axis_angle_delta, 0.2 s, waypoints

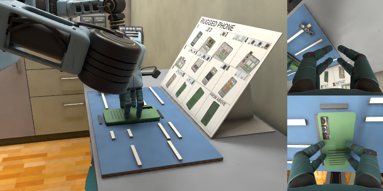R 416 0 40, 1 4 -100, 1 -100 -4, 49, tips 18 -33 130, 19 33 131, -19 33 131, -19 -32 130. L 444 296 116, 12 -7 -99, 50 87 0, 12, tips 19 14 131, 19 -14 131, -19 -14 131, -19 14 131. Base. Camera 264 -749 384, 23 90 -36, 97 -24 2

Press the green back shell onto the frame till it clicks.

right position: 0.0 -0.3 -1.6; rotation: -0.96 0.26 -0.07 2.0; gripper: 4.5; thumb: 0.0 0.1 0.1; index: 0.0 -0.3 0.0; middle: 0.0 -0.4 0.0; ring: 0.0 0.2 0.1
left position: 0.2 0.0 -0.1; rotation: 0.02 1.00 0.00 0.1; gripper: 1.2; thumb: 0.0 0.0 0.0; index: 0.0 0.0 0.0; middle: 0.0 0.0 0.0; ring: 0.0 0.1 0.0
base: 0.0 0.0 0.0
